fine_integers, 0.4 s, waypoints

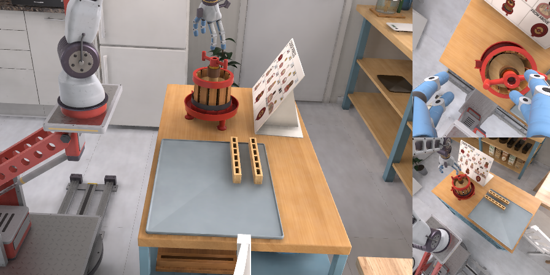R 667 240 326, 1 22 -97, 59 -79 -17, 117, tips 18 -58 147, 18 75 146, -18 55 147, -18 -54 147. Base. Camera 645 -1350 859, 2 85 -53, 100 1 5
66689,23957,32648,-27863,-9047,-1158,11664,1836,-5778,14715,1842,7486,14649,-1842,5459,14672,-1842,-5433,14690,0,0,0

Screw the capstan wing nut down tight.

68541,20552,32621,-24959,-17603,-1047,10885,1836,-4950,14718,1842,7399,14615,-1842,4515,14672,-1842,-4518,14688,4,-45,0
